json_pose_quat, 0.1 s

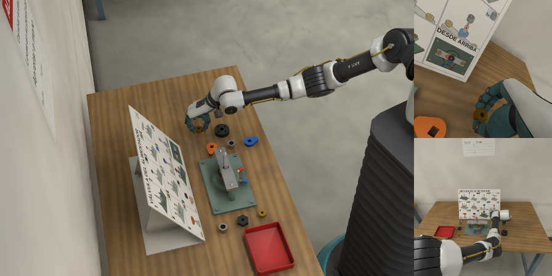R 490 -608 46, 0 0 -100, 84 -55 0, 18, tips 15 29 124, 24 62 125, 6 63 126, -11 43 56, -22 42 51. Base. Camera 1062 681 1562, -28 -61 -74, -88 48 -5
{"arm": {"position": [0.490, -0.608, 0.046], "rotation": [0.001, -0.880, -0.475, -0.002], "gripper": 0.018, "thumb": [0.015, 0.029, 0.124], "index": [0.024, 0.062, 0.125], "middle": [0.006, 0.063, 0.126], "ring": [-0.011, 0.043, 0.056], "little": [-0.022, 0.042, 0.051]}, "base": [0.000, 0.000, 0.000]}

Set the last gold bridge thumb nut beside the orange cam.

{"arm": {"position": [0.490, -0.607, 0.022], "rotation": [-0.001, -0.886, -0.463, 0.002], "gripper": 0.003, "thumb": [0.017, 0.053, 0.116], "index": [0.022, 0.052, 0.122], "middle": [0.006, 0.049, 0.119], "ring": [-0.011, 0.043, 0.055], "little": [-0.021, 0.042, 0.051]}}
